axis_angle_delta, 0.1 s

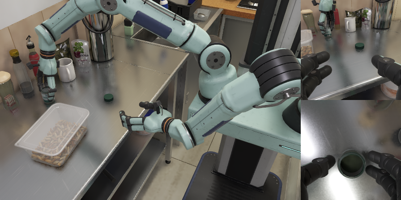R 281 -889 50, 21 -12 -97, -50 -87 0, 59, tips 0 -41 176, 15 40 178, -15 40 178. L 257 -451 88, -30 -92 -24, -95 31 0, 78, tips 0 51 177, 15 -49 178, -15 -49 178. Camera 954 -29 811, -69 -35 -63, -45 89 0

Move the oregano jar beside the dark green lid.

right position: 0.0 0.0 0.0; gripper: 5.5; thumb: 0.0 0.3 0.0; index: 0.0 -0.3 0.0; middle: 0.0 -0.3 0.0
left position: 0.0 0.0 0.0; gripper: 7.9; thumb: 0.0 0.0 0.0; index: 0.0 0.0 0.0; middle: 0.0 0.0 0.0
